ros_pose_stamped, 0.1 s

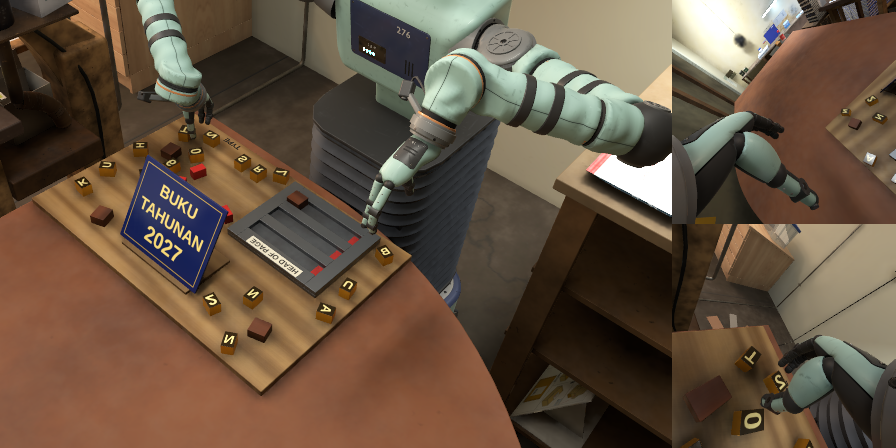R 342 -304 811, 0 2 -100, -90 -43 0, 43, tips 13 12 104, 17 67 106, 3 67 105. L 485 278 1070, 0 0 -100, -100 0 0, 81, tips 13 10 103, 18 -89 104, 3 -90 105. Base. Camera 1137 648 1771, -58 -41 -71, -64 76 9
right_pose: {position: {x: 0.3423, y: -0.3043, z: 0.8111}, orientation: {x: -0.845, y: 0.535, z: 0.006, w: 0.006}}
right_gripper: {position: 0.0426}
right_thumb: {thumb_x: 0.0128, thumb_y: 0.0119, thumb_z: 0.1045}
right_index: {index_x: 0.0174, index_y: 0.0669, index_z: 0.1055}
right_middle: {middle_x: 0.0031, middle_y: 0.0673, middle_z: 0.1049}
left_pose: {position: {x: 0.4849, y: 0.2779, z: 1.0702}, orientation: {x: 0.707, y: -0.707, z: 0.000, w: 0.001}}
left_gripper: {position: 0.0806}
left_thumb: {thumb_x: 0.0127, thumb_y: 0.0103, thumb_z: 0.1033}
left_index: {index_x: 0.0178, index_y: -0.0890, index_z: 0.1043}
left_middle: {middle_x: 0.0034, middle_y: -0.0895, middle_z: 0.1052}
base: {forward: 0.0000, left: 0.0000, turn_left: 0.000}

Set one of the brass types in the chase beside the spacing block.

right_pose: {position: {x: 0.3435, y: -0.3412, z: 0.8039}, orientation: {x: -0.861, y: 0.509, z: 0.001, w: 0.003}}
right_thumb: {thumb_x: 0.0126, thumb_y: 0.0121, thumb_z: 0.1044}
right_index: {index_x: 0.0174, index_y: 0.0667, index_z: 0.1055}
right_middle: {middle_x: 0.0031, middle_y: 0.0674, middle_z: 0.1049}
left_pose: {position: {x: 0.4850, y: 0.2778, z: 1.0702}, orientation: {x: 0.708, y: -0.707, z: -0.001, w: 0.001}}
